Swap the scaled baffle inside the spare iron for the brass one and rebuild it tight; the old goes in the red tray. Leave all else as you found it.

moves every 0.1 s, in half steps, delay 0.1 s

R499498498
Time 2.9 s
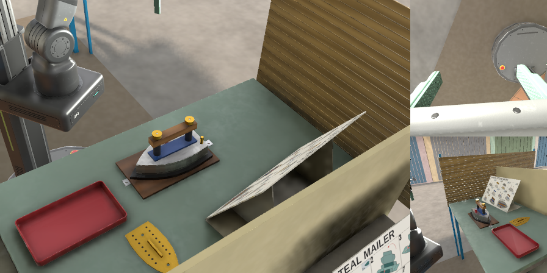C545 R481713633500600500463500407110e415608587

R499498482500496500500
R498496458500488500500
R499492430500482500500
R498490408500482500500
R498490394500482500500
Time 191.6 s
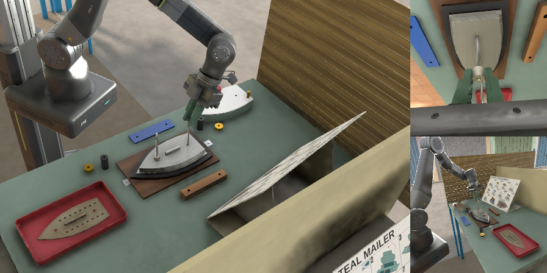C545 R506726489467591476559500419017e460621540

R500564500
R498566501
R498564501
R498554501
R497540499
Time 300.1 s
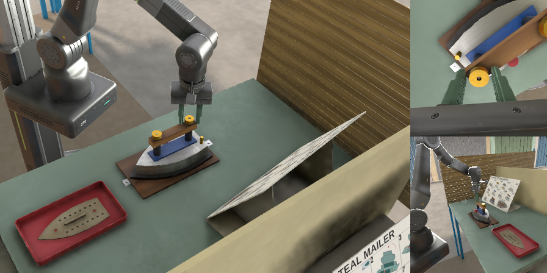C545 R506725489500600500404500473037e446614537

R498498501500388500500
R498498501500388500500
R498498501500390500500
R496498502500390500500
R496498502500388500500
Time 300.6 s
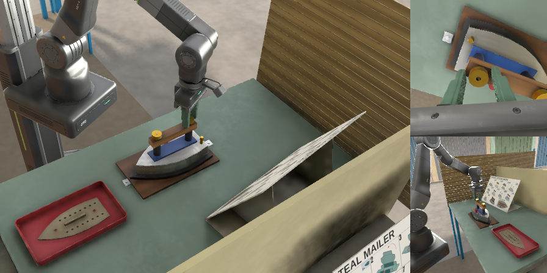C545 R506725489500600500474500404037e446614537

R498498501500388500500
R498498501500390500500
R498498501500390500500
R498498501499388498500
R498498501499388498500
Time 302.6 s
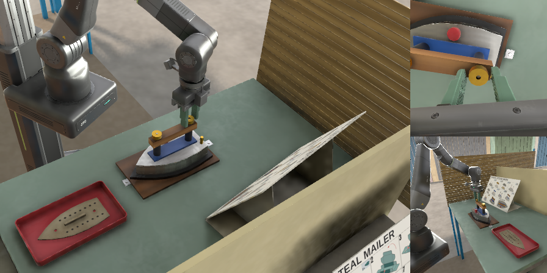C545 R506725489500600500563500578026e446614537

hold
R496498502500518500500
R496498502500560500500
R498498501500596500500
R498498501500610500500
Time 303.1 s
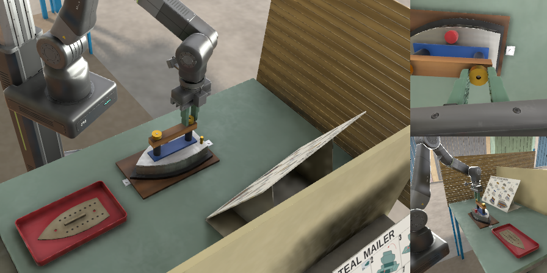C545 R506725489500600500583500556025e446614537

R498498501500612500500
R498498501500610500500
R499498503500610500500
R499498503500612500500
R499498503502612499500
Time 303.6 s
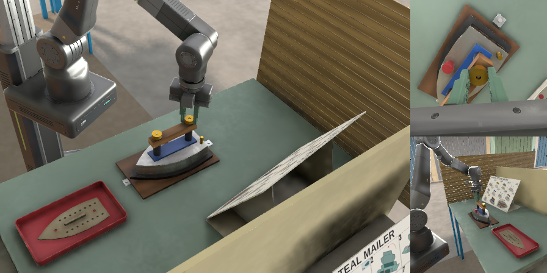C545 R506725489500600500590500457025e446614537

R499498503500610500500
R501498502500610500500
R501498502500612500500
R500498500499612498500
R500498500499612498500
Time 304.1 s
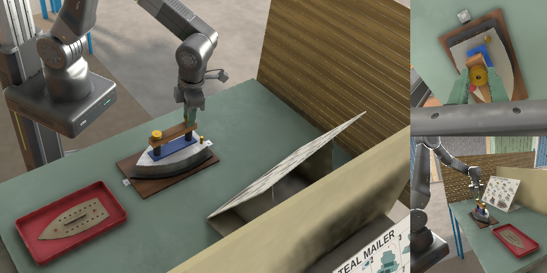C545 R506725489500600500509500400025e446614537

R500498500499612498500
R500498500499610498500
R500498500500610500500
R500498500500612500500
R500498500499612498500
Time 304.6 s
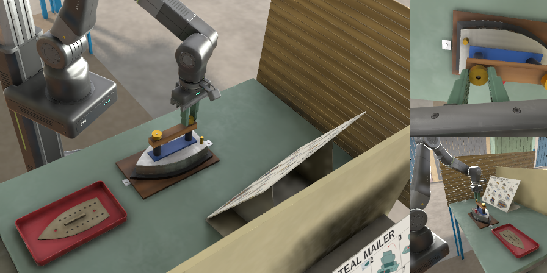C545 R506725490500600501419500442025e446614537

R500498500497612499500
R499498498498610501500
R499498498500610500500
R499498498500612500500
R497498499500612500500
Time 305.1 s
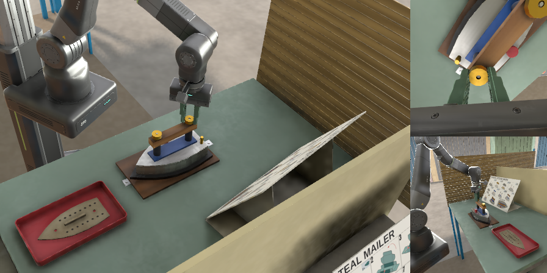C545 R506725490500600500409500541025e446614537

R497498499500612500500
R497498499500610500500
R497498499500610500500
R497498499500612500500
R497498499500594500500
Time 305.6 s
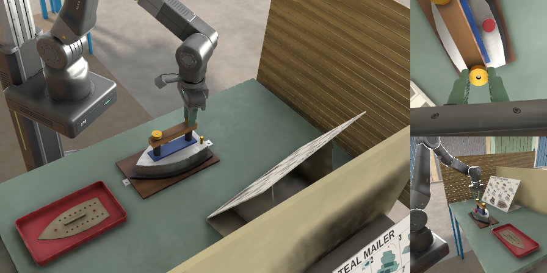C545 R506725489500600500488500599025e446614537

R496498502500552500500
hold
hold
R496498502500500500512
hold
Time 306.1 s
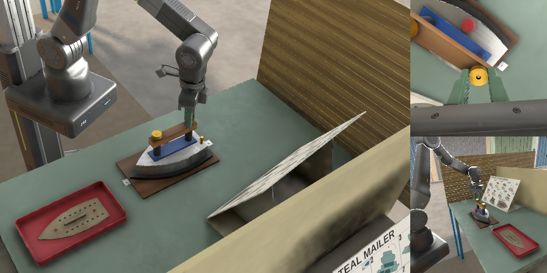C545 R506725489500600500522500598025e446614537

hold
hold
R498500501500496500500
R500500500500462500500
R498498501500418500500
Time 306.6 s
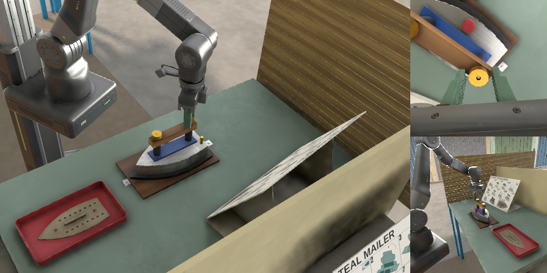C545 R506725489500600500511500599037e446614537

R498498501500396500500
R498498501500390500500
R498500501500388500500
R498500501500388500500
R498498501500390500500
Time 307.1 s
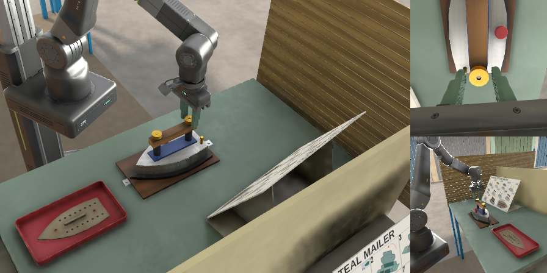C545 R506725489500600500421500562037e446614537

R498498501500390500500
R498498501500388500500
R498498501500388500500
R498498501500390500500
R498498501500390500500
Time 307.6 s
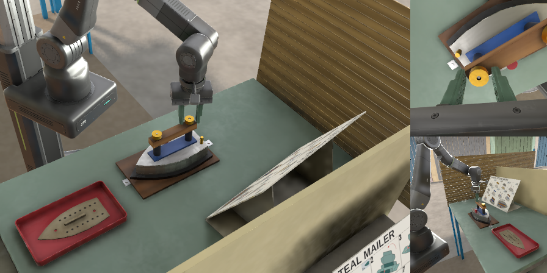C545 R506725489500600500407500464037e446614537

R498498501500388500500
R498500501500388500500
R496500502500390500500
R496498502500390500500
R498498501500390500500
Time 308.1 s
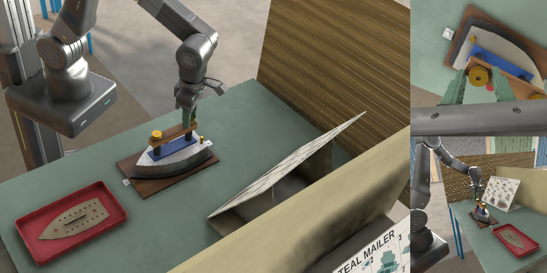C545 R506725489500600500484500401037e446614537

R498498501500388500500
R498498501500388500500
R498498501500390500500
R498500501500390500500
R498500501500388500500
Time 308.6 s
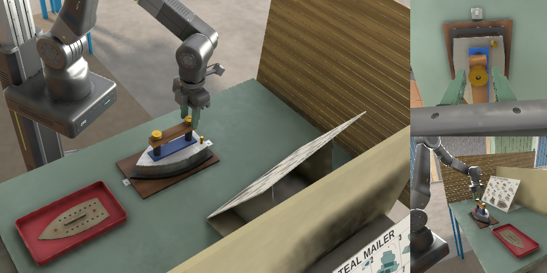C545 R506725489500600500577500436037e446614537

R498498501500388500500
R498498501500390500500
R498498501500390500500
R498498501499388498500
R498498501499388498500
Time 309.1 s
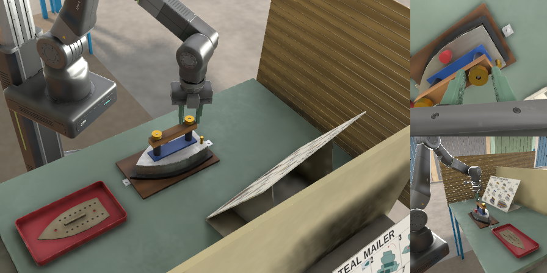C545 R506725489500600500594500534037e446614537

R496498502500392500500
R498498501500426500500
R498498501500470500500
hold
hold
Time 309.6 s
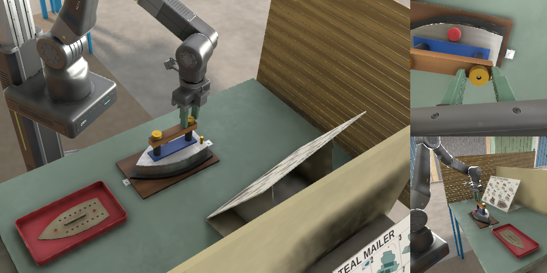C545 R506725489500600500563500577037e446614537

R498500501500502500463
hold
hold
hold
hold
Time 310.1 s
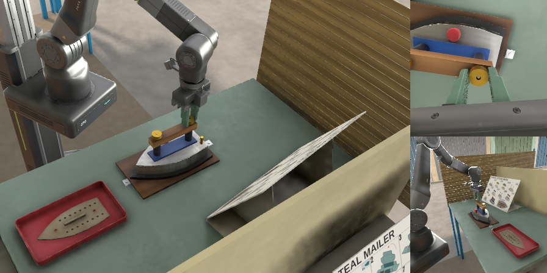C545 R506725489500600500564500577027e446614537

hold
R498498501500516500500
R498498501500558500500
R498498501500596500500
R498498501500610500500
R498498501500610500500
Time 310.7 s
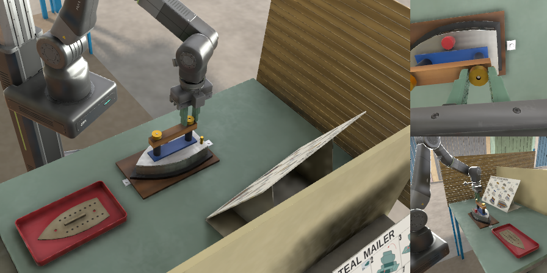C545 R506725489500600500593500537027e446614537

R498498501500610500500
R499498503500612500500
R499498503500612500500
R499498503500612500500
R498498501500610500500
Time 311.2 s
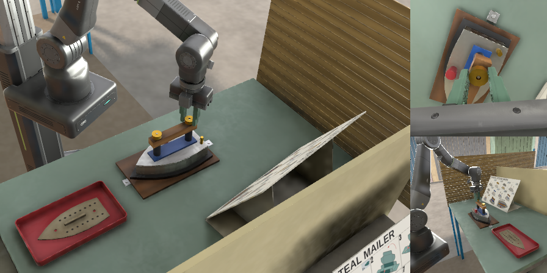C545 R506725489500600500579500439027e446614537

R498498501500610500500
R498498501500612500500
R498498501500612500500
R500498500500612500500
R500498500500612500500
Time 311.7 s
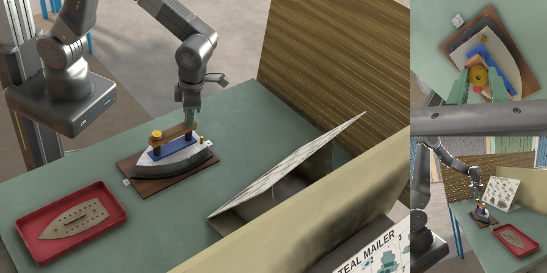C545 R506726489500600500488500401027e446614537

R500498500500610500500
R500498500500610500500
R500498500500612500500
R500498500500612500500
R500498500500610500500
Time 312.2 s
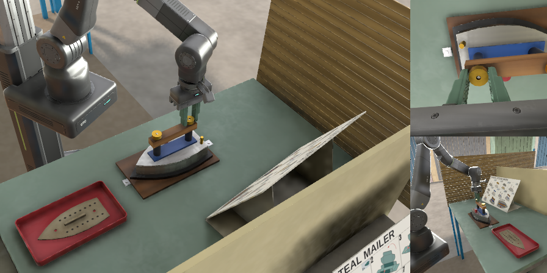C545 R506726490500600500408500461027e446614537

R498498501500610500500
R498498501500612500500
R498498501500612500500
R498498501500610500500
R498498501500610500500
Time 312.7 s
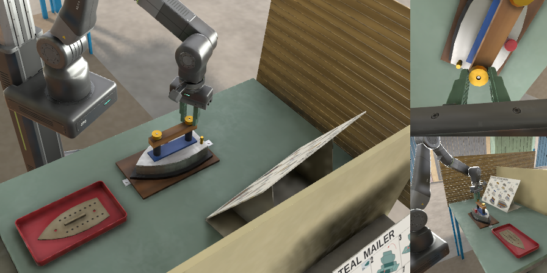C545 R506726490500600500419500559027e446614537

R498498501500612500500
R498498501500612500500
R498498501500612500500
R498498501500594500500
R498498501500552500500
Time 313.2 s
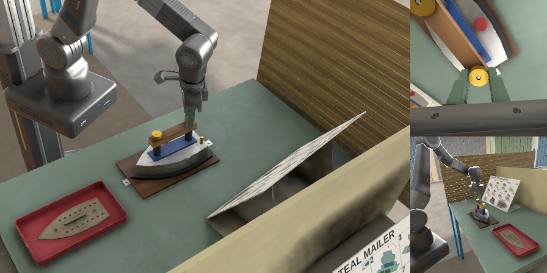C545 R506726489500600500508500600027e446614537

hold
hold
R498498501500500500510
hold
hold
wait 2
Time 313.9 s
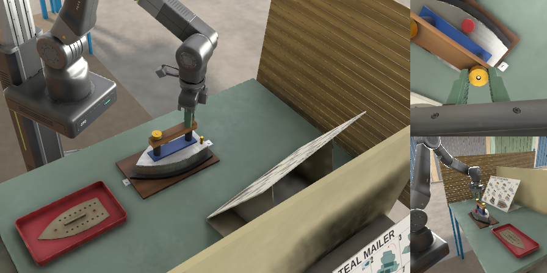C545 R506726489500600500522500597035e446614537

hold
R496500502500496500500
R496500502500462500500
R498498501500418500500
R498498501500396500500
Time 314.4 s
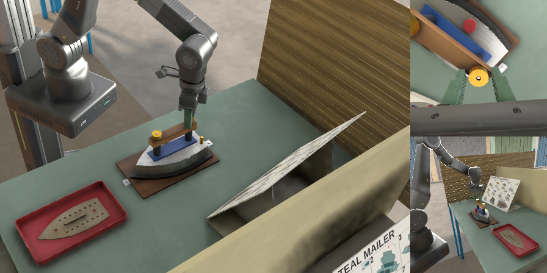C545 R506726489500600500503500600037e446614537

R498498501500390500500
R498498501500388500500
R498498501500388500500
R498498501500390500500
R498498501500390500500
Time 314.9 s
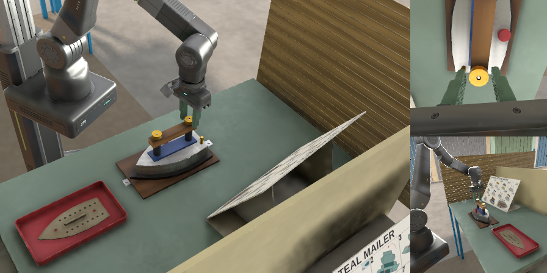C545 R506726489500600500416500553037e446614537

R498498501500388500500
R498498501500388500500
R498498501500390500500
R498498501500390500500
R498498501500388500500
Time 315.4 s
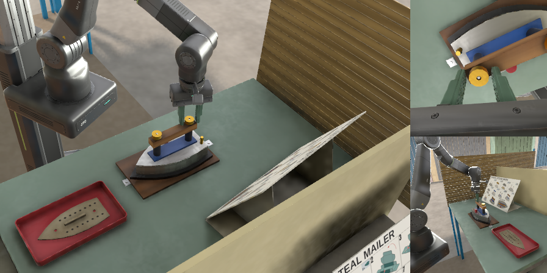C545 R506725489500600500411500455037e446614537

R496500502500388500500
R496500502500388500500
R498498501500390500500
R498498501500390500500
R498498501500388500500
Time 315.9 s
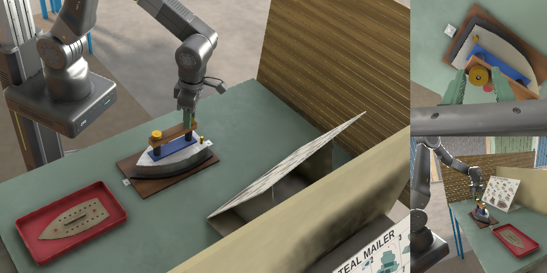C545 R506725489500600501494501400037e446614537

R498498501498388501500
R498498501499390498500
R499498503500390500500
R498498501500388500500
R498498501500388500500
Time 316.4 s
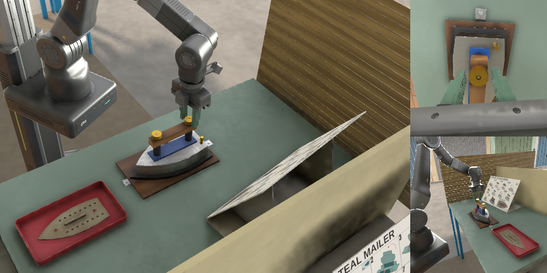C545 R506725489500600500583501444037e446614537

R498498501499390498500
R498498501499390498500
R498498501500388500500
R498498501500388500500
R498498501500392500500
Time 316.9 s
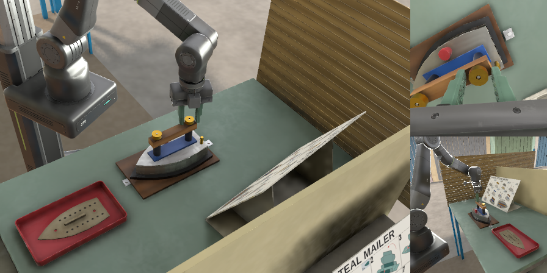C545 R506725489500600500590500544037e446614537

R498498501500426500500
R498500501500470500500
hold
hold
R498498501500500500463
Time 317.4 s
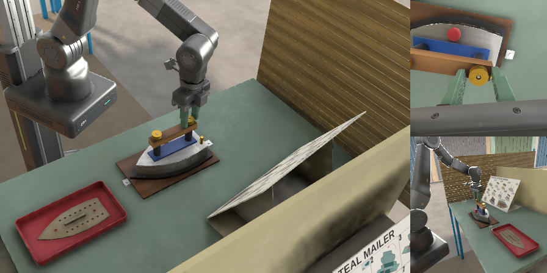C545 R506725489500600500563500578037e446614537

hold
hold
hold
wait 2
R496498502499504498500
R496498502499538498500
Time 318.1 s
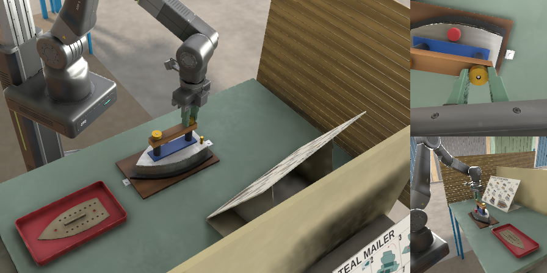C545 R506725489500600500563500577026e446614537

R496498502500582500500
R496498502500604500500
R498498501500610500500
R499498503500612500500
R499498503500612500500
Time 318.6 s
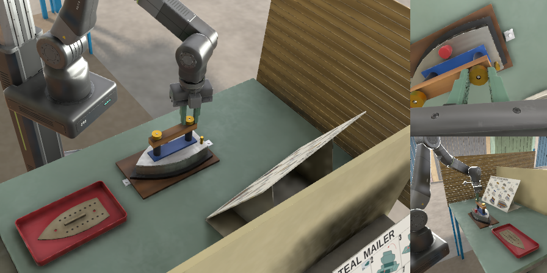C545 R506725489500600500600500508026e446614537

R499498503502610499500
R499498503502610499500
R499498503500612500500
R499498503500612500500
R499498503500612500500
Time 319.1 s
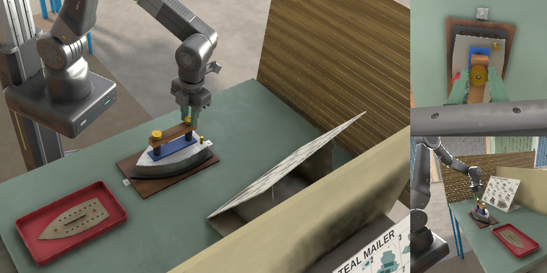C545 R506725489500600500557500418026e446614537

R498498501500612500500
R498498501500610500500
R498498501500610500500
R498498501500612500500
R498498501500612500500
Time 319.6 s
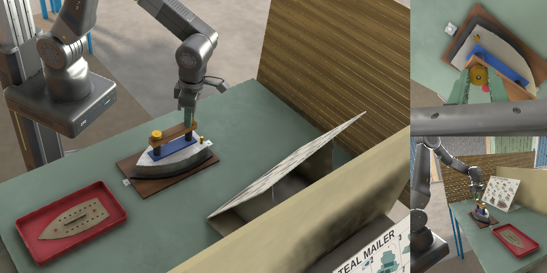C545 R506725489500600500458500409025e446614537

R498500501500612500500
R498500501500612500500
R498500501500610500500
R498500501500610500500
R498500501500612500500
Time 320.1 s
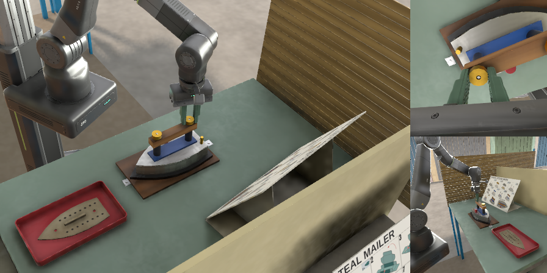C545 R506726489500600500401500490025e446614537

R498500501500612500500
R498500501500612500500
R498500501500610500500
R498500501500610500500
R498500501500612500500
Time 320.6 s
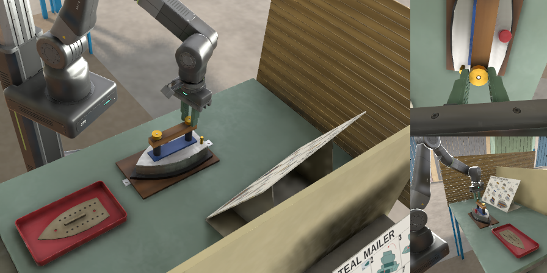C545 R506726489500600500441500580025e446614537

R498500501500612500500
R498500501500608500500
R498500501500574500500
R498500501500530500500
hold
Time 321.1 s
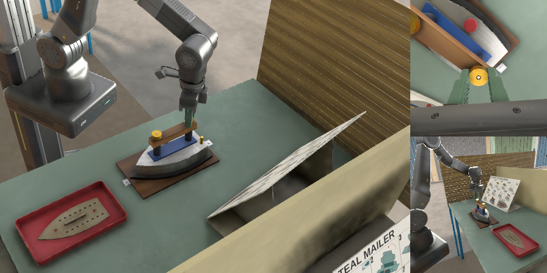C545 R506726489500600500521500598025e446614537

hold
R498500501500500500512
hold
hold
hold
R498498501
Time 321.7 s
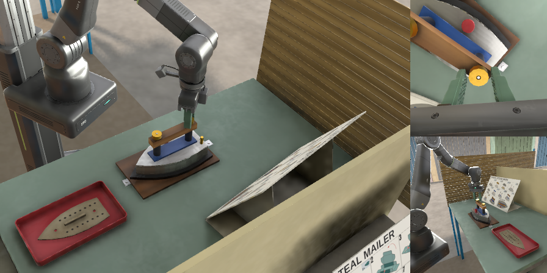C545 R506726489500600500522500598037e446614537

hold
R498498501500482500500
R498498501500440500500
R498498501500406500500
R498498501500392500500
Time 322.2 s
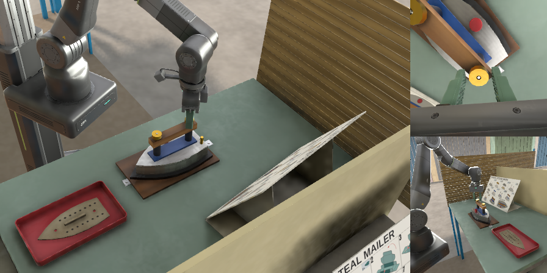C545 R506726489500600500483500598037e446614537

R498498501500388500500
R498498501500388500500
R498498501500390500500
R498498501500390500500
R498498501500388500500
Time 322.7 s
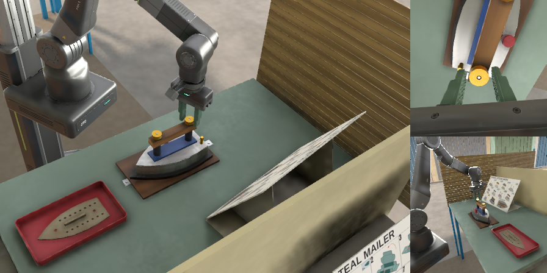C545 R506726489500600500406500535037e446614537

R498498501500388500500
R496498502502390499500
R496498502502390499500
R498498501500390500500
R498500501500388500500
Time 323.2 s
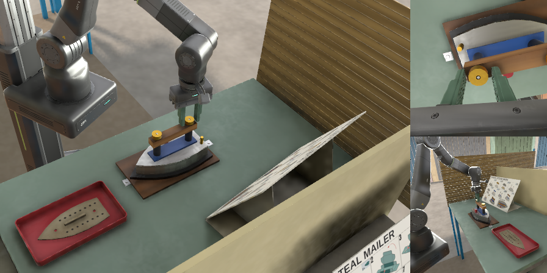C545 R506725489500600500422500437037e446614537

R499500503500388500500
R498498501500390500500
R498498501499390498500
R498498501499388498500
R498498501500388500500
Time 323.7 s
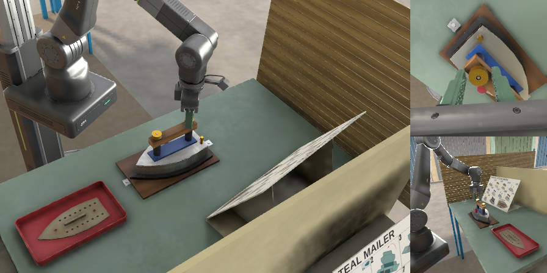C545 R506726489500600500515500401037e446614537

R498498501500390500500
R498498501500390500500
R498498501500388500500
R498498501500388500500
R498498501499390498500
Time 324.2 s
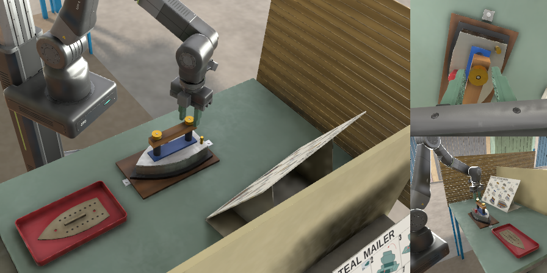C545 R506725489500600501593501463037e446614537

R498498501499390498500
R498498501500390500500
R498498501500388500500
R498500501500388500500
R496498502499406498500
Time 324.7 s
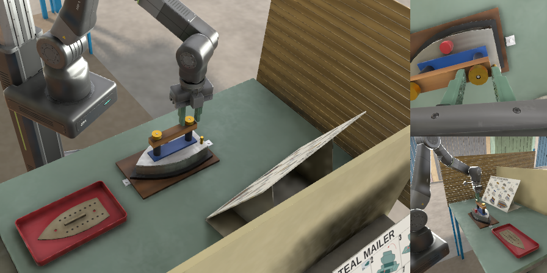C545 R506725489499600500579500561037e446614537

R498498501499450498500
R498498501500486500500
hold
R498500501500500500500
hold
hold
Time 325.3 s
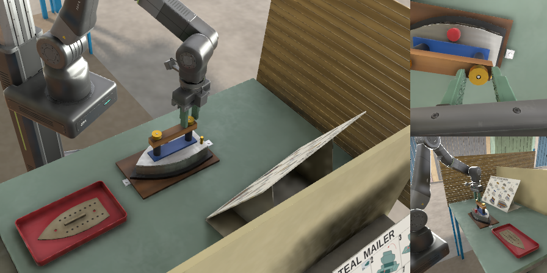C545 R506725489500600500564500577037e446614537

R498498501500500500463
hold
hold
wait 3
R496498502500518500500
R496498502500560500500
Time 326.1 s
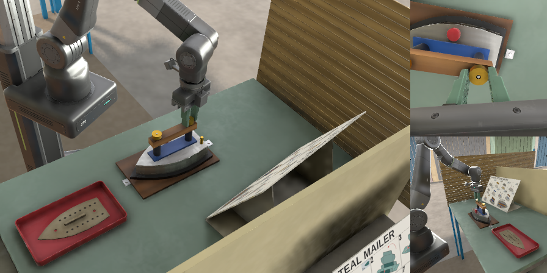C545 R506725489500600500565500576027e446614537

R496498502500596500500
R496498502500610500500
R499498503500612500500
R499498503500612500500
R499498503500612500500
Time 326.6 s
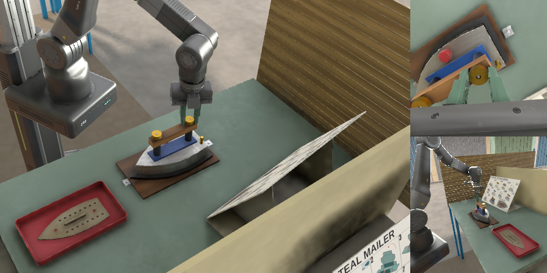C545 R506725489500600500600500496027e446614537

R499498503500612500500
R499498503500610500500
R499498503500610500500
R499498503500612500500
R499498503500612500500
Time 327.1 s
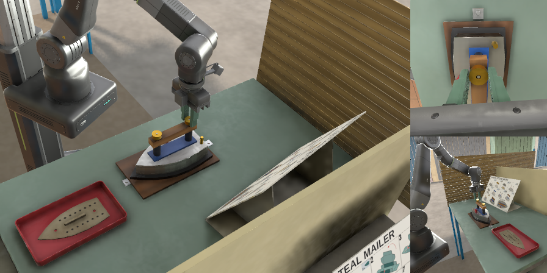C545 R506725489500600500547500412027e446614537

R501498502500604500500
R501498502500586500500
R500498500500572500500
R498498501500566500500
R496498502500562500500
